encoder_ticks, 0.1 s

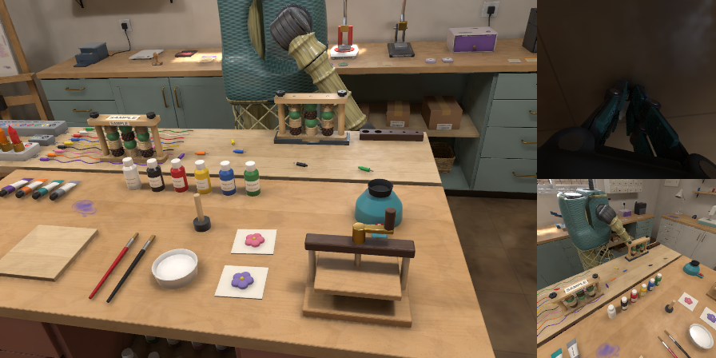R joints 39 5 7 37 -8 -2 24, 423 -275 20, 1 0 -100, 42 91 0, 11. Torso joints 609. Base. Camera 321 -1849 1467, -20 84 -51, 98 19 -7
2488,2110,2127,2465,1954,2024,2323,11,609,0,0,2048

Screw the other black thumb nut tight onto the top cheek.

2498,2110,2122,2482,1955,2033,2325,0,609,0,0,2048
